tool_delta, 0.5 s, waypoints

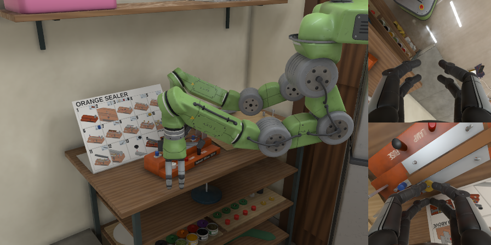R -27 628 1374, 0 100 0, -96 0 -29, 8, tips 19 -12 145, 18 12 145, -18 7 144, -18 -7 143. L -32 572 918, 0 100 0, 4 0 -100, 35, tips 18 25 147, 18 -25 147, -18 -25 147, -18 25 147. Base. Camera 716, 0 38 92, 100 1 0

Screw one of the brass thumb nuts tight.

R507487505500500625492t500502499i500495498m500501500r500499500 L499500500500500500501t500501500i500500500m500500500r500500500 B500500500
